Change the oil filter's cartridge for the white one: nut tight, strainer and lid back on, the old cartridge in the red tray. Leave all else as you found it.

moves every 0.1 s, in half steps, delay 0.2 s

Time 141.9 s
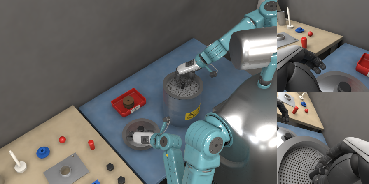C548 R531770500491600500401491514006t514534624i522559625m504552625e622705531 L482800457494571571600500509064t515493624i521414625m504414625e521780354

hold
R500500500
hold
Lt500498500i500502500m500502500
L499506510t500492500i500508500m500508500
L498514522t500498500i500503500m500504500
L500524532t501494500i500504500
L497532538t500499500m500502500
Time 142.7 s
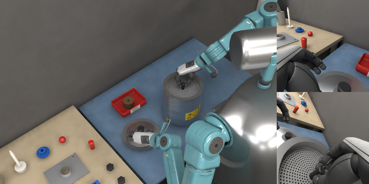C548 R532771500491600500401491514006t514535624i522559625m504552625e622705531 L482800458494571571600500509060t515491624i521416625m504416625e521781355

Rt504512496 L497536540t500496500i500505500m500505500
L497534536t500496500i500505500
L498528528t500496500m500504500
L498520522t500496500
L499512512t500493499i500505499m500503499
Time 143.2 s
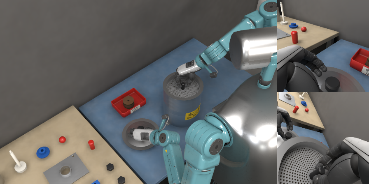C548 R532771500491600500401491514006t515535624i522559625m504552625e622705531 L481808467494571571600500509048t515486624i521423625m504422625e523785364

Lt500499500i500501500m500501500
Lt500499500
Lt500502500
Li500499500
R500502500t502506498i499494498 Lt500496500i500505500m500505500
Rt500501500i500499500
Rt500499500i500501500m500501500 Li500505500m500505500
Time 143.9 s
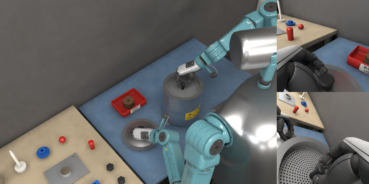C548 R532771500491600500401491514006t515535624i522559625m504552625e622705531 L481811470494571571600500509042t515482624i521425625m504425625e523786367

Rt500498500i500502500m500502500 Lt500496500i500505500m500505500
Rt500498500i500502500m500503500 Lt500496500i500505500m500506500
Rt501498500i500503500m500504500 Lt500501500i500505500
Rt501493500i500507500m500512500 Li500505500m500506499
Rt501487500i500512500m500517500 Lt500499500i500501500m500502499
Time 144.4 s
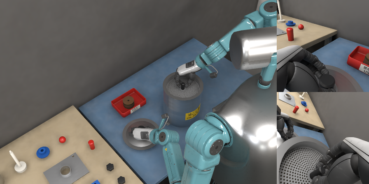C548 R532771500491600500401491514011t514532624i522562626m504554625e622706531 L481811470494570571600500509031t515478625i521434625m504429626e523786367

Rt500483500i499516500m500518500 Lt501488498i500504499m500503499
Rm500516500 Lt502477495i499509497m500506498
Ri499506500 Lt502470491i499515495m500509497
Lt502472491m500510496
Lt502477493i499518494m500506498
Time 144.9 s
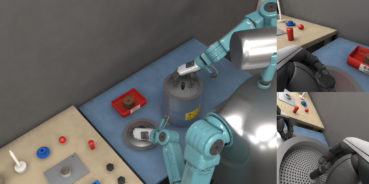C548 R532771500491600500401491514047t515516624i521579626m504576625e622706531 L481811470494571571600500509026t516476624i521435625m505434625e523786367

Lt501483496i499515496m500504499
R500494500 L498494500i499515495e490498499
R500484500 L500482500
R500472500 L500460502500502500500t502481495i499515495
R500460500e502466494 L500432502500504500500t504478493i499516494m500505498
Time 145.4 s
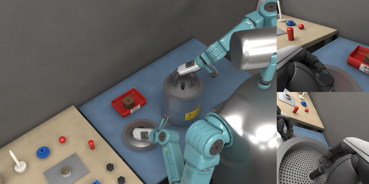C548 R532770500491600500401491514050t515514624i521579626m504579625e622705531 L481811470494571570600500509024t515474624i521435626m504435625e522786367

R508450507498502500500 L498410500500512500500t505475492i499517494m500506498
R525446520492508501500 L496396500502522500500t505474492i499518494e432480497
R545452537486514503500 L496396500500532500500e414470492
R564468553480520503500 L496406502500536500500e411460490
R576482564476524502500 L498416502500538500500e413454488
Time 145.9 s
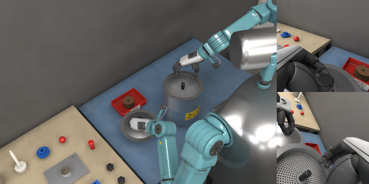C548 R535758503490599497402491518050t515514624i521579626m504579625e627698531 L481790470502570571600500497024t514474624i522436625m504436625e514784367

R579488566476524504500 L496420502500538500500e415448488
R579488566476524504500 L498422502500538500500e419442488
R580486564474524502500 L498424504502540500500
R576488562476524502500 L502428504502540500500
R570490557478522502500 L508434507500538500500
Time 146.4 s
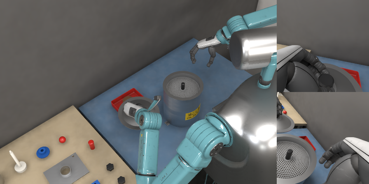C548 R555753518484596478409494540050t515514624i521579626m504579625e655700529 L481769470526571565593500463023t514474624i522436626m504435625e491771365

R559492546482518503500 L513440513500538498500
R544494535488512501500 L519448517500538498500
R526498522492508499500 L527458520500538500500
R511498511496504500500 L534466525500538500500
L540474531500538498500
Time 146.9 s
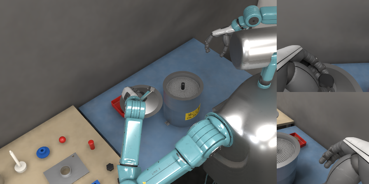C548 R570751530477591466417499555050t515514624i521579626m504579625e673706522 L485753473547571552574500433023t514474624i522435626m504435625e476757367

L548482534500538498500t506475492i498519493
L553488538502540500500
L559494540502538500500
L563498543500538500500
L563500543500538500500
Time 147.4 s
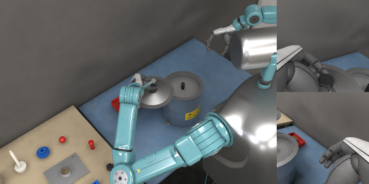C548 R571751531477591465417500556050t515514624i521579626m504579625e674707521 L498748481563571533546500411024t515474624i520435626m504436625e471755381

L563500545500538500500
L565500545500538500500
L565500543500538500500
L565500543500538500500
L563506543502536498500t503474491
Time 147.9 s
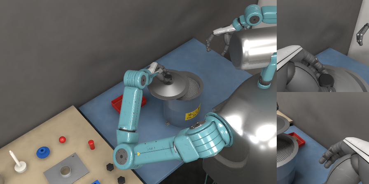C548 R571751531477591465417500556050t515514624i521579626m504579625e674707521 L516748491570571508512500401024t516474624i520435626m504436624e473757402

L557516538502534500500
L544526529500526500500
L525532516500514500500
L510532507
R500500498
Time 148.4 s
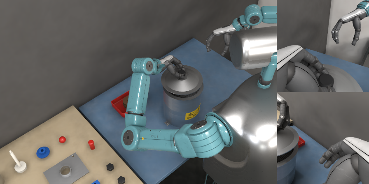C548 R571751531477591465417500556050t515514624i521579626m504579625e674707521 L530752500570570488483500401023t515474624i520435626m504436625e480757420

hold
L498498500
hold
hold
Lt503475492
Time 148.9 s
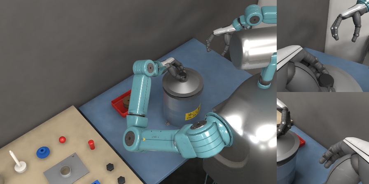C548 R571751531477591465417500556050t515514624i521579626m504579625e674707521 L530756500570571488483500402023t515474624i520435626m504436625e481758420

L502500498
L502502496
L502504496500500502500
L502506498
L502510500
L500512500
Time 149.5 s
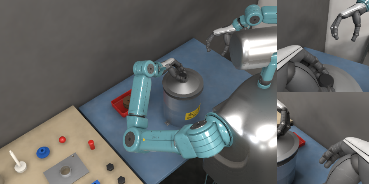C548 R571751531477591465417500556050t515514624i521579626m504579625e674707521 L531756500569571488483500401023t515474624i520435626m504436625e481759420

L500510500
L498510500
L498510500
L500512500
L500510500
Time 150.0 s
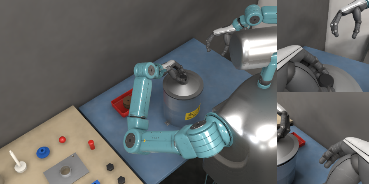C548 R571751531477591465417500556050t515514624i521579626m504579625e674707521 L531759500569571488483500401023t515474624i520435626m504436625e482760419

hold
hold
Lt501485496i500512496m501503499
Lt500497500i500502500m500501500
L500500500t500501500i500499500m500499500
Lt500501500i499499500m500498500
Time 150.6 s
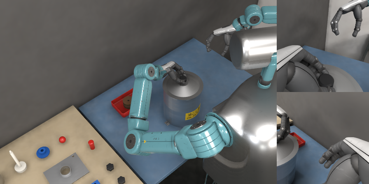C548 R571751531477591465417500556050t515514624i521579626m504579625e674707521 L531761500569571488483500401025t515475625i521434626m504436625e482761418

L500498500t500501500i500498500m500497500
L498494500t500502500i500498500m500497500
L486482501t500506499i500492499m500492500
L470466506t500511499i500488499m500486500
L451450509t500514500i500484500m500483501
L441440510t500515500i501484500m500484500
L435432511t500510500
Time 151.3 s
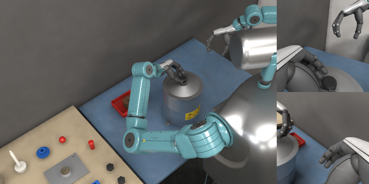C548 R571751530477591465417500556050t515514624i521579626m504579625e674707521 L528757500569571488483500401040t515481624i520426625m504427625e481758419

L435430511
L439436510
L447446508
L459458507
L474470504
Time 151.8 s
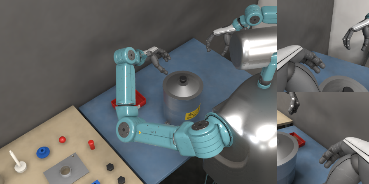C548 R571751531477591465417500556050t515514624i521579626m504579625e674707521 L511740503569571488483500401070t515496624i521411625m504411625e476746425

L486486503
hold
hold
hold
hold
